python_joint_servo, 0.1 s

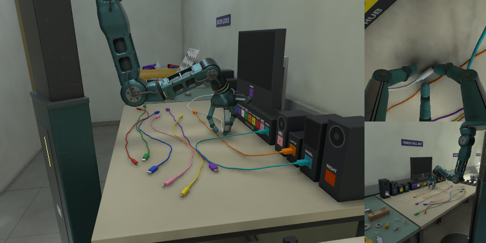R joints 36 3 109 22 -78 149, 402 -185 869, 1 1 -100, -100 5 -1, 36, tips 0 -25 153, 23 13 152, -23 13 153. Torso joints 735. Base. Camera -306 -850 1210, 58 75 -30, 79 -62 -3
arm.servo_j([0.633, 0.058, 1.899, 0.379, -1.359, 2.592])
arm.gripper.move(0.036)
arm.move_thumb(0.000, -0.025, 0.153)
arm.move_index(0.023, 0.013, 0.152)
arm.move_middle(-0.023, 0.013, 0.153)
torso.move(0.735)
base.move(0.000, 0.000, 0.000)

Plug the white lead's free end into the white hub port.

arm.servo_j([0.635, 0.057, 1.890, 0.386, -1.354, 2.590])
arm.gripper.move(0.027)
arm.move_thumb(0.000, -0.015, 0.153)
arm.move_index(0.025, 0.014, 0.153)
arm.move_middle(-0.017, 0.010, 0.154)
